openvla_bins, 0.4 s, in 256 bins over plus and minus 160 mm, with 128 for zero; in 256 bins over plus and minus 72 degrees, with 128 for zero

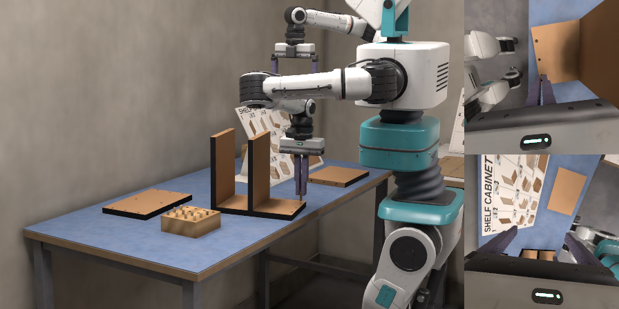R 212 -213 2354, 0 98 21, 90 9 -43, 128. L 211 112 2106, 0 98 21, -93 -7 35, 6. Base. Camera 605, 0 -98 -21

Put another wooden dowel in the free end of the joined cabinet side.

128 128 128 128 128 128 254 127 141 131 128 128 128 0 128 128 128
